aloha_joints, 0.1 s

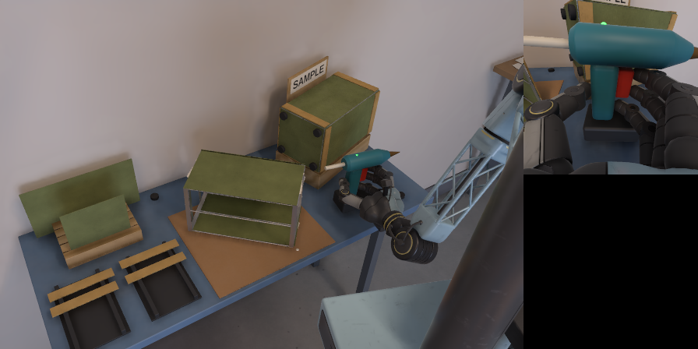R joints 39 75 21 130 143 90 -120, 690 -49 101, 98 16 -9, 16 -99 0, 56, tips 0 -40 175, 30 39 178, 0 39 178, -30 16 178. Torso joints 572. Base. Camera -243 426 986, 74 -16 -65, -19 -98 3
[0.682, 1.305, 0.369, 2.261, 2.503, 1.570, -2.096, 0.37, 0.000, -0.040, 0.175, 0.030, 0.039, 0.178, 0.000, 0.039, 0.178, -0.030, 0.016, 0.178, 0.572, 0.000, 0.000, 0.000]

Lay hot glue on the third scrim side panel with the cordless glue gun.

[0.680, 1.238, 0.299, 2.248, 2.334, 1.522, -2.006, 0.27, 0.000, -0.031, 0.174, 0.030, 0.035, 0.177, 0.000, 0.035, 0.177, -0.030, 0.010, 0.176, 0.571, 0.000, 0.000, 0.000]
